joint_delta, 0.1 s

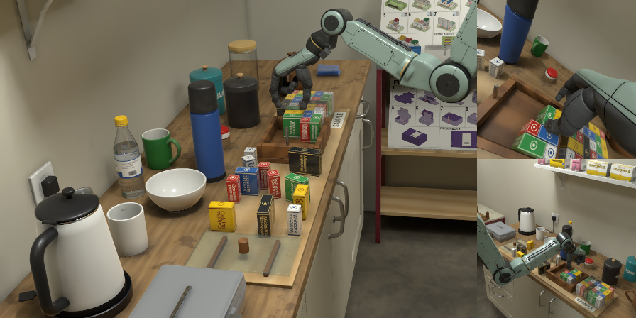R joints 34 15 101 12 -79 -16, 600 -274 131, 4 -1 -100, 96 -27 4, 33, tips 19 21 149, 19 92 150, 8 53 89, -14 49 80. Torso joints 786. Camera 598 1454 776, 9 -90 -42, -99 -5 -9

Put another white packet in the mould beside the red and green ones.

R426498530405487634490t500506500i500494500m500500500r500500500
